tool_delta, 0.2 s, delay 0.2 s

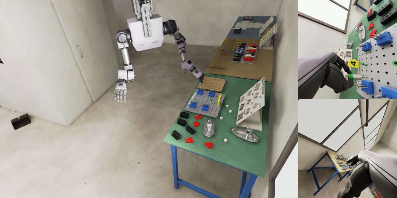R -289 747 1018, -9 84 -54, 10 -53 -84, 96, tips 15 -12 123, 26 105 124, 5 106 125, -16 106 122, -40 102 103. L 405 963 1492, 54 84 4, -25 11 96, 5, tips 15 -32 124, 22 -59 126, 5 -45 63, -12 -43 56, -28 -40 51. Base. Camera 1152, -8 60 80, 99 13 0

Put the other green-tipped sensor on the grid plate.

R500500500500500500500 L500499500500500500495t502491498i499509497m500500501r500500500l500500500 B528421519
